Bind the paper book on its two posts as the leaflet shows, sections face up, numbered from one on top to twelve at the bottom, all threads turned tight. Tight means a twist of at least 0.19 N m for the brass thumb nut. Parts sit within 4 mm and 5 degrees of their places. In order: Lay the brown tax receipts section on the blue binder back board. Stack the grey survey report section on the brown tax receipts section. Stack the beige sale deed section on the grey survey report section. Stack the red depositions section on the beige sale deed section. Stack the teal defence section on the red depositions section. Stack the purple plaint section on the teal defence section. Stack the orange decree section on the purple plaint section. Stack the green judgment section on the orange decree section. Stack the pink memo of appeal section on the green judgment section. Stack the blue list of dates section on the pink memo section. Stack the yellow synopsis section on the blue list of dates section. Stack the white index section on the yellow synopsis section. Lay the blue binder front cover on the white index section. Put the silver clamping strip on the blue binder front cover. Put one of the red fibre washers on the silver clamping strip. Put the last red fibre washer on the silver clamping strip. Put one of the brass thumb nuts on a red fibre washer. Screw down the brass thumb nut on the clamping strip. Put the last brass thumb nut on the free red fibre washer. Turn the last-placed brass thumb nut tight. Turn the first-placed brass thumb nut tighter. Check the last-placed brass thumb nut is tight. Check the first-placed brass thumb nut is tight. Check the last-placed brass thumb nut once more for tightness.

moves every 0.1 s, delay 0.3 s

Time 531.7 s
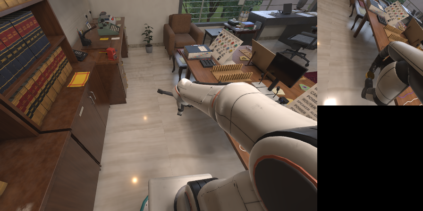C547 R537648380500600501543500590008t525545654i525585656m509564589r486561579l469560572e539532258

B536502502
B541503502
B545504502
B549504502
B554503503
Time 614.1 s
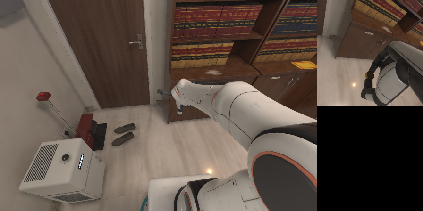C547 R536648380500600500543500590008t525545654i525585656m509564589r486561579l469560572e539532258

B540498446
B543498442
B546497437
B550497433
B554497428
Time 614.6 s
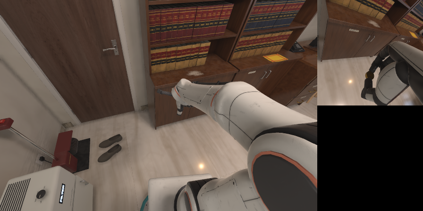C547 R536648380500600500543500590008t525545654i525585656m509564589r486561579l469560572e539532257

B555496425
B557496422
B558496421
B560495419
B562495416
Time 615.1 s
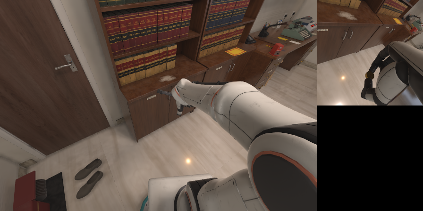C547 R537649380500600500543500590008t525545654i525585656m509564589r486561579l469560572e539532256

B562495416
B562495416
B561496418
B560496419
B559495419
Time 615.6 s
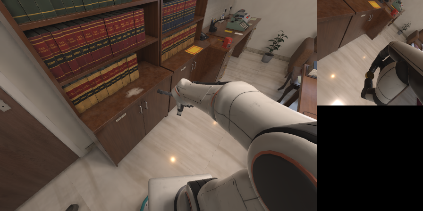C547 R537649380500600500543500590008t525545654i525585656m509564589r486561579l469560572e539532255

B558495421
B556496424
B553497428
B551497431
Rt500508497 B548497434
